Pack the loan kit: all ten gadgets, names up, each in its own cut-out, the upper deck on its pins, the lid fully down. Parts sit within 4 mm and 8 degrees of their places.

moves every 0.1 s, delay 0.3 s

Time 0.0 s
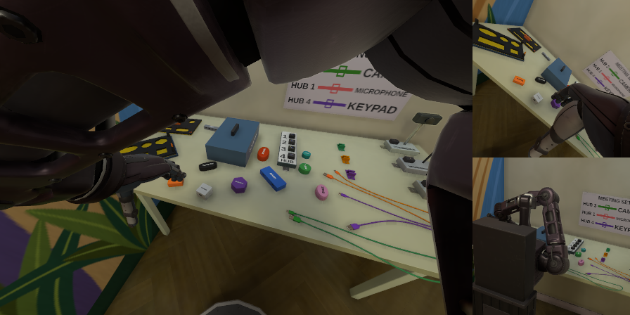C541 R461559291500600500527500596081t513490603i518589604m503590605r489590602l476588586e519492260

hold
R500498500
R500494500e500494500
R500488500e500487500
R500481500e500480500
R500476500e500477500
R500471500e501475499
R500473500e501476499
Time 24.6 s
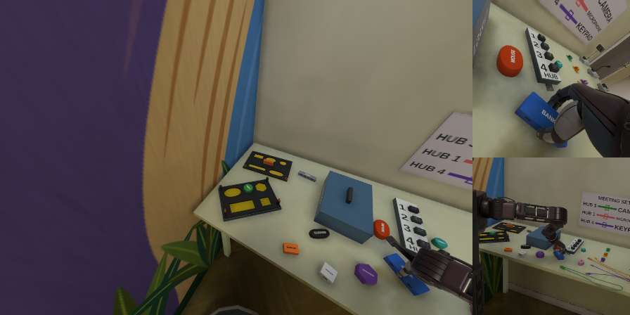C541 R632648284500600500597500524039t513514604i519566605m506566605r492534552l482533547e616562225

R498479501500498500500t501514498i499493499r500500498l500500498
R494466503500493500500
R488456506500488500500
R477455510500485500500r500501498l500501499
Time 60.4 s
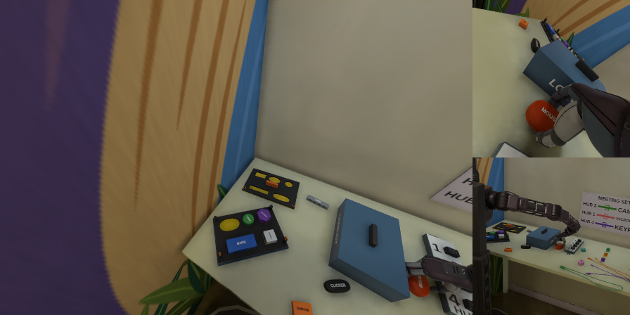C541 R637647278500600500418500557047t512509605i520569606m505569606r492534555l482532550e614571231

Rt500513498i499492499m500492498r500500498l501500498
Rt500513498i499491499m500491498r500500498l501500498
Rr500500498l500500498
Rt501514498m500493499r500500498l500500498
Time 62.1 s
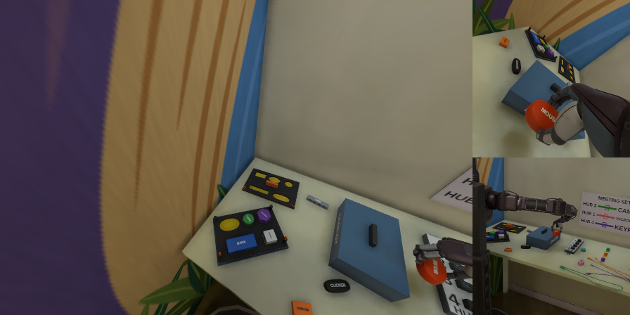C541 R627620281501600500424501566044t512512604i520568605m506568605r492535548l482534543e616558214

R442500517500507501500
R442500517500507501500
R442500518500507501500
R442499518501507501500
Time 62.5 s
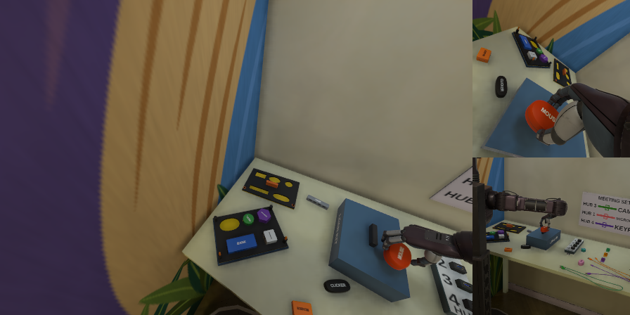C541 R606617288501600500431501573044t512512604i520568605m506568605r491536547l482535543e615557209

R443499517500507501500e503499527
R442500517500507500500e502497533
R443499517500507500500
R443500517500507500500
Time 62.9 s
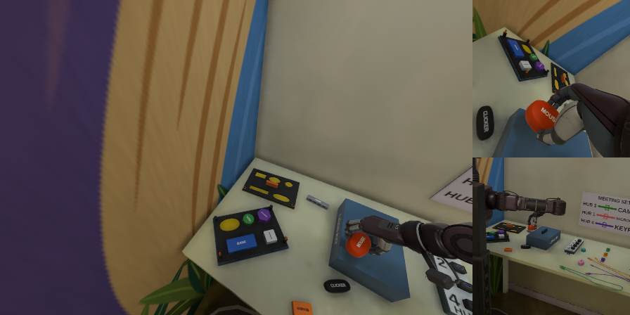C541 R583617295500600500438500579044t512512604i520568605m506568605r491536547l482535543e616558214

R444500517500507501500
R443500518500507501500
R442500518500507501500
R443499518500507500500e478508559
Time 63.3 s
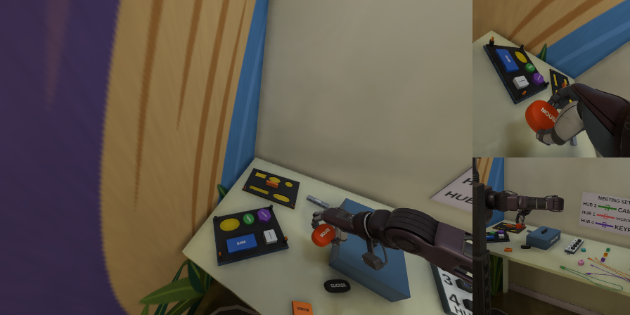C541 R561617301501600500446501584044t512512604i520568605m506568605r491536547l482535543e616558230

R443499517501508500500
R444499516501508500500
R443499517500507500500
R443499517500507500500
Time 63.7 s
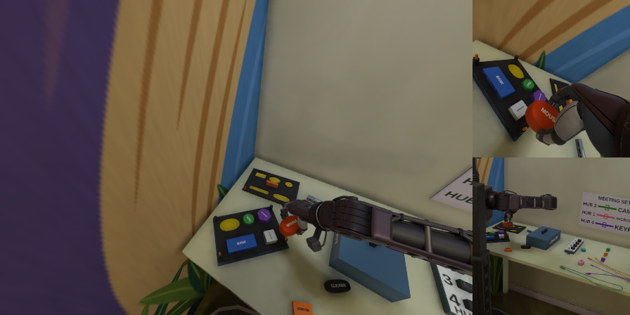C541 R539617308500600500454501589044t512512604i520568605m506568605r491536547l482535543e609562252

R443501517500507500500e451504548
R444504516500507501500e446490545
R446510515500506500500e443481541
R454523513501506500500e447492531
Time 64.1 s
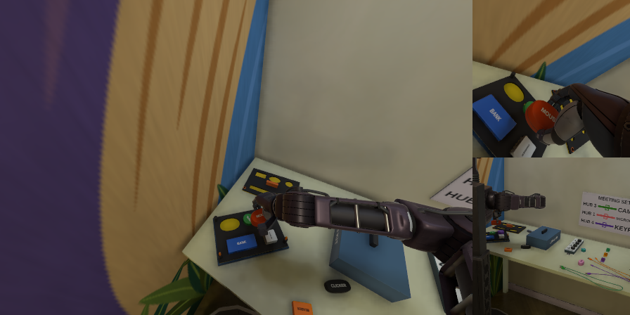C541 R516617314500600500463500593044t512512604i520568605m506568605r491536547l482535543e593566274

R464536510501506500500e456513519
R478542506501506500500
R489541503500504500500
R496531500
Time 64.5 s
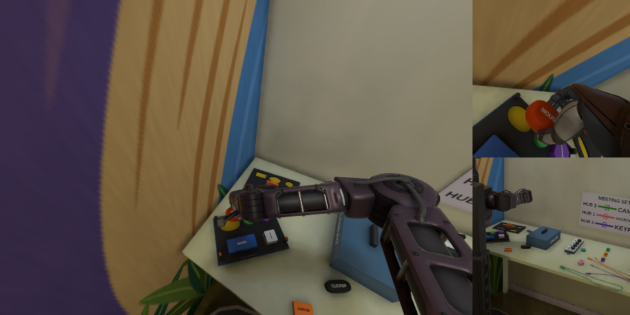C541 R497623320500600500471500596044t512512604i520568605m506568605r491536547l482535543e572562290

R499521499
R499511499
R499506499
hold
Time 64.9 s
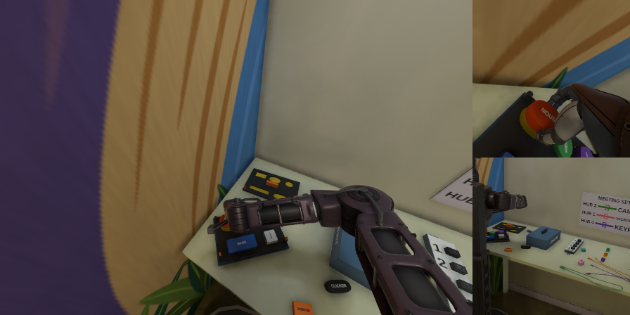C541 R492637322500600500476500597044t512512604i520568605m506568605r491536547l482535543e563573292

hold
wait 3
R500501500
R500502500
R500504500
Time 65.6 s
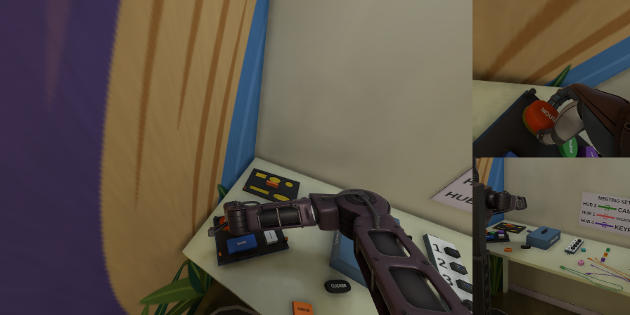C541 R492640322500600500476500597044t512512604i520568605m506568605r491536547l482535543e563575291

R500505500
R499506500
R499506499
R499506499e499502500
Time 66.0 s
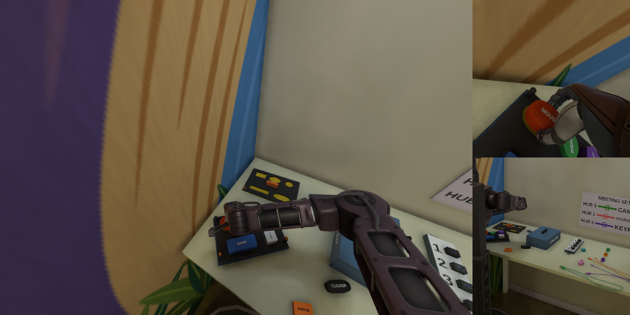C541 R493641322500600500476500597044t512512604i520568605m506568605r491536547l482535543e563576291

R499505499501501500500e499502500
R499504500e499501500
hold
hold
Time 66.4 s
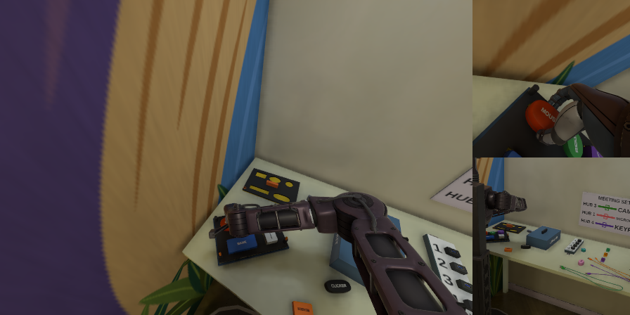C541 R493643322500600500476500597044t512512604i520568605m506568605r491536547l482535543e563577291

hold
Rt500508499i500496500m500496500
Rt500501500i500499500m500499500
Rt500498500i500502500m500502500
Rt500496500i500504500m500504500
Rt500494500i500506500m500506500r500500501l500500501
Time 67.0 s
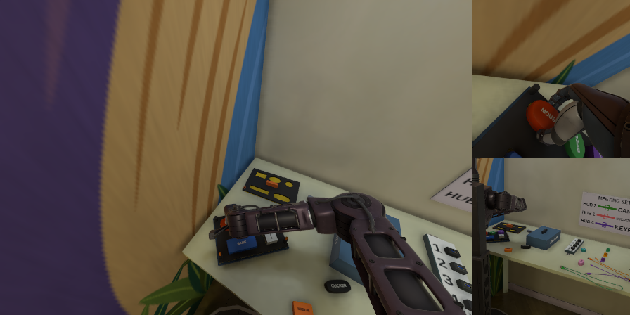C541 R493644322500600501477500597044t512512604i520568605m506568605r491536547l482535543e562578291

Ri500503500m500503500
Rt500498500r500498505l501498504
Rr500499503l500499503
R500495500r501498504l501498503
R500486500r501499503l501499502
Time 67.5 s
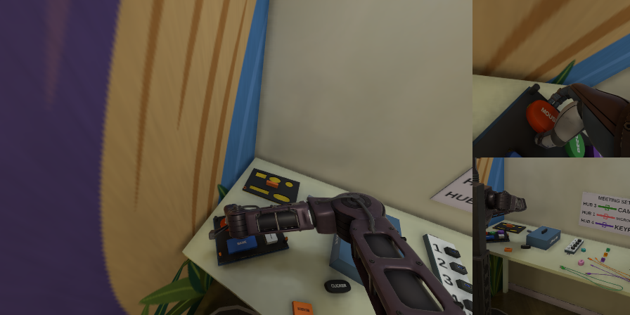C541 R493644322500600501477499597056t512505605i520574605m506574605r491536548l481535544e562578291

R507481507500503500500t501511500i500490500m500489500r500500504l501500503
R519483520500508500500t501512500i500489500m500488500
R531489531500513500500t500501500i500499500m500498500e514488498
R538494538500516500500t500506499i499498499m500497499r500500499e514490497
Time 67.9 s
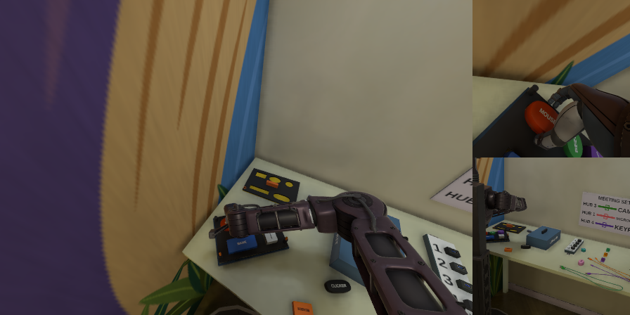C541 R493642322500600500477500597056t512505604i520573605m506573605r492533553l482532548e563577291

R540497540500517500500t500499500i500499500m500498500r500499500e512492497
R540498540500517500500t500505499i500495499m500495499
R540499540500518500500t501509499i500493500m499494499r500500498l500500498
R540499540500518500500t500501500i500499500m500499500r500501500l500500501
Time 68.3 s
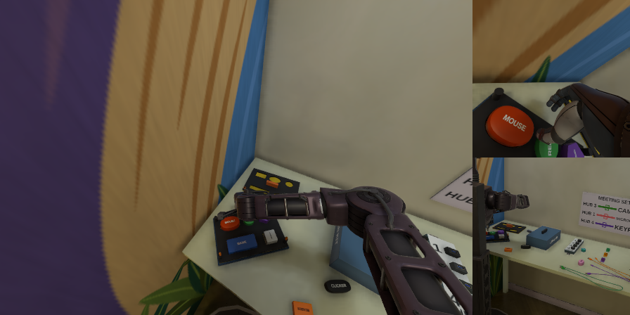C541 R503637333500600500492500600040t513513605i520566605m506565605r492534555l482533550e567572290

R539500539500518499500t500504500i500498500m500498500l500499500
R540499540501518499500t499497501i500501501m500502501r500500501l500500501e492499504
R537499538501516499500e488499505
R535499536501514500500i500501500e486499506
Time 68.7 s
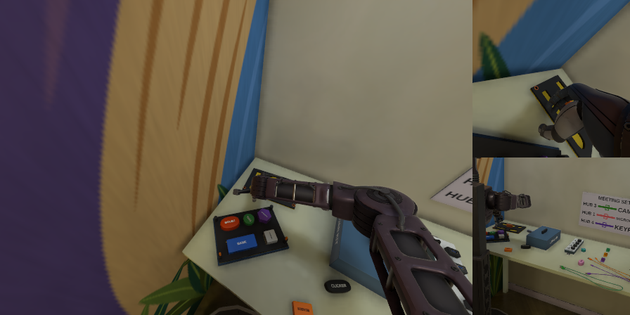C541 R519637349499600499516501599027t513520604i520560605m505559605r492534554l482533549e570571290

R529500529500510500500t500499500e486504504
R520499521e489503503
R511499512
R506499506501500499500
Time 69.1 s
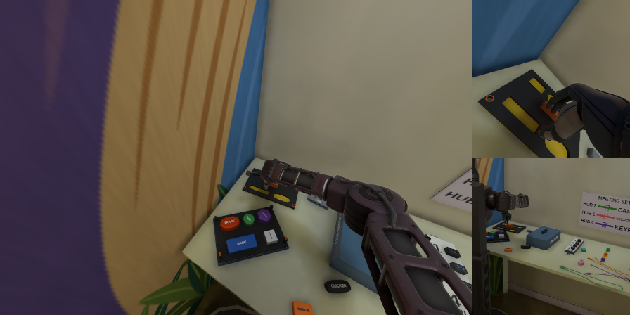C541 R535637364500600500537501593031t513518605i520561606m505561605r492534555l482533550e565571291

R502500503
R500500501
hold
hold
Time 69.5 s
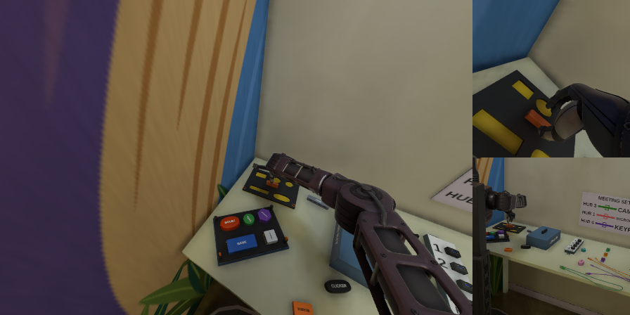C541 R541637371500600499541501591031t513517605i520561605m505561606r492534555l482533550e562572292

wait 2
R499505499
R499512499
R498518499
R499519499t500506500i500495500m500494500
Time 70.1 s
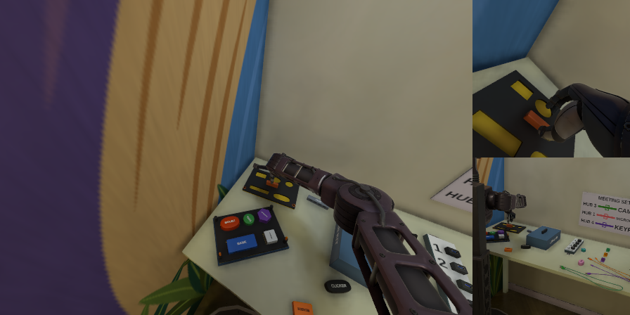C541 R541637371500600500541500591031t513517605i520561605m505561606r492534555l482533550e562572292

R499516499
R499511499t500505500i500495500m500494500
R499505499t500505500i500495500m500494500
Rt500504500i500495500m500494500
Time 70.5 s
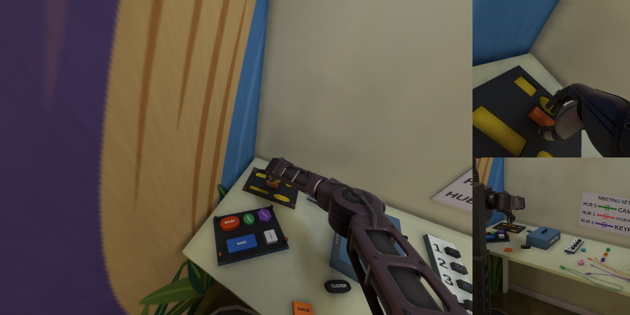C541 R541643371500600500541500591029t513519605i520560605m505560606r492534555l482533550e560576292

Rt500505500i500495500m500494500
Rt500505500i500495500m500494500
Rt500501500i500495500m500499499
Ri500494500
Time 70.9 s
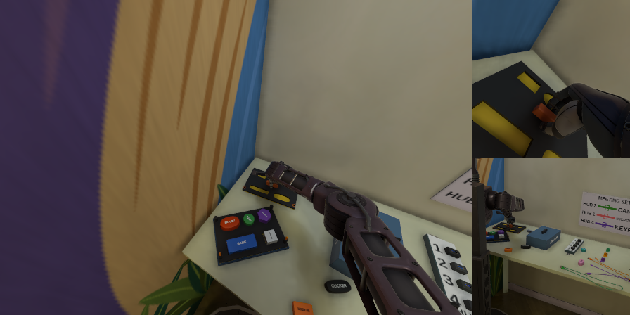C541 R541646371500600500541500591015t513525605i520553605m505552606r492534555l482533550e558578292

Rt500506498i500498499m500496498
Rt501511497i499497498m500494498r500500499l500500499
Rt501516496i499496498m500493498r500500497l501500498
Rt501515495i499495498m499493497
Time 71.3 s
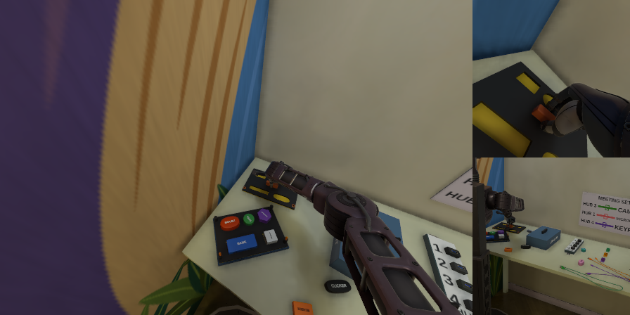C541 R541646371500600500541500591011t513526605i520549606m505550606r492534555l482533550e558578292

Rm499492497r500500498l501500498
Rr500500498l500500498
Rr500500498
Rt501514496r500500498l500500498
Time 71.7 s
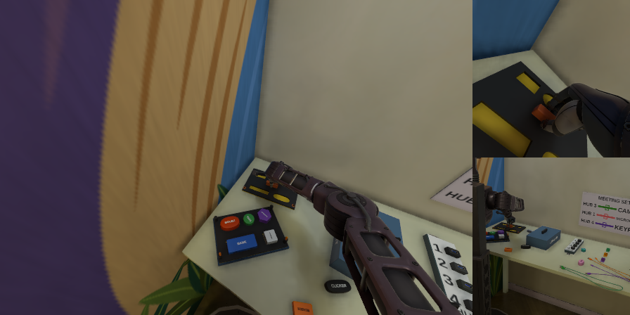C541 R541646371500600500541500591009t513528605i520549605m506549606r492534553l482533548e558578292

R499498500
R499491500r500500498l500501498
R499481499500498500500
R497469494500494500500
R493462489500491500500r500501499l500501499e526474498
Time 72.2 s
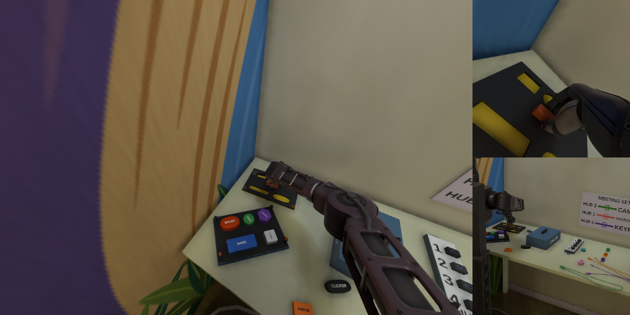C541 R541646371500600500541500591009t513527605i520549605m505548606r492534550l482533545e558578292

R487461477500488500500e532472494
R480464466500485500500e533473491
R475472456500484500500
R472481452500484500500m500492496r500501499l500500499
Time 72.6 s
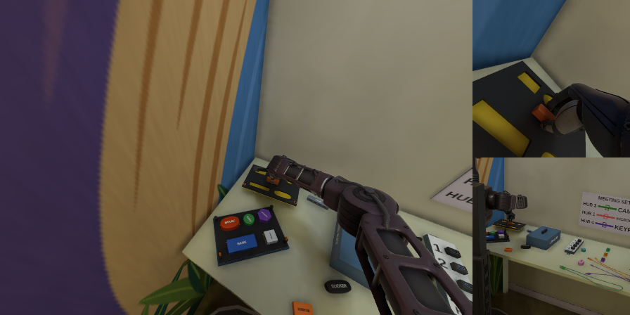C541 R540636369500600500535500594009t513528605i520549605m505548606r492534549l482534544e565572291

R470490449499484500500
R469495448499483500500e515496491
R469498448499483500500e511497493
R469500448499484500500e508499495
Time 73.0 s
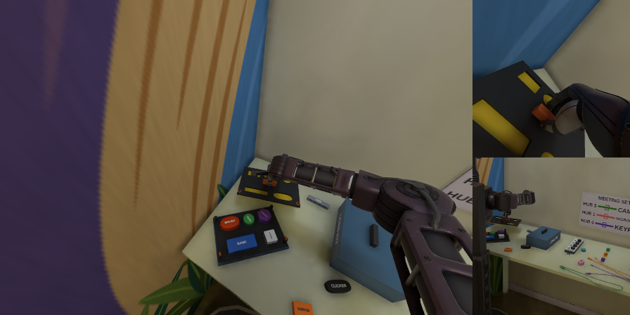C541 R532625354500600501516499599009t513528605i520549605m505548606r492535548l482535543e577563287

R470502450499485500500e503501498
R472504453499486500500
R476505461499489500500
R481508469499493500500
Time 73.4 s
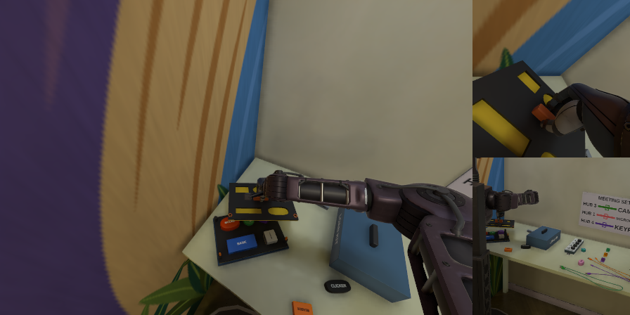C541 R520624334500600501493499600009t513528605i520549605m506548606r492535547l482535543e582563284

R488509481
R494509491500499500500
R498507497
R499504499
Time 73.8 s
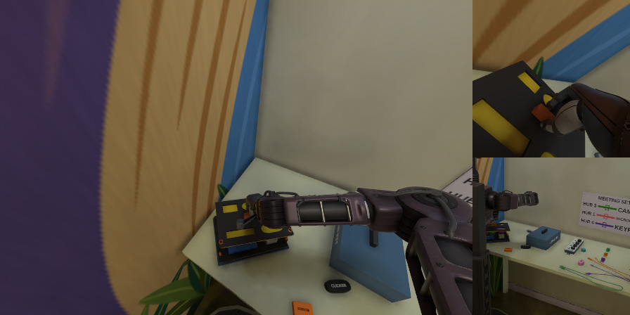C541 R511626318500600500478500598009t513528605i520549605m506548606r492535547l482535543e582565284

hold
hold
hold
Rm499491495r499501500
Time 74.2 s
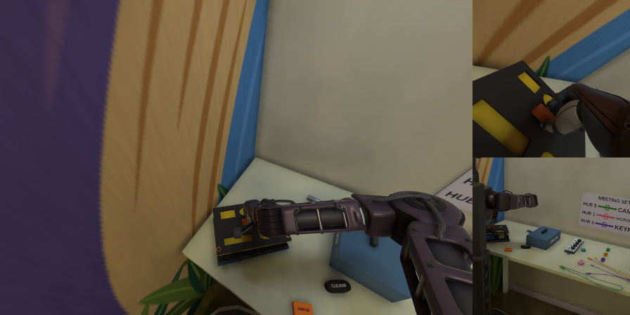C541 R510629316500600500477500597009t513528605i520549605m506548606r492535547l482535543e581568284

hold
hold
R499500500
R498500500500499499500
R498501499501498498500
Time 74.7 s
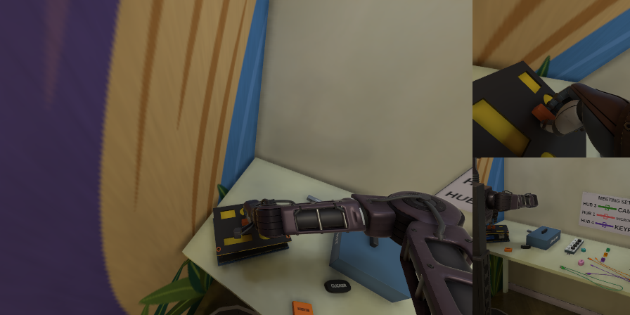C541 R510629316500600500477500597009t513527605i520549605m506548605r491536547l481535543e581568284

R498501499501498497500
R498502499
R499503500
R499505500
